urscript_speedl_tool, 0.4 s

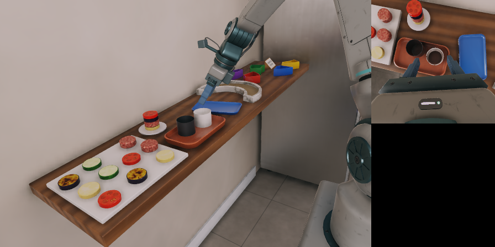R 37 302 836, -48 86 17, 35 0 94, 71. Camera 414, -4 43 90, 100 10 0

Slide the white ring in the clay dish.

speedl(in_tool([-0.026, 0.011, 0.109, 0.00, 0.00, 0.00]), a=5)
rq_move(90)
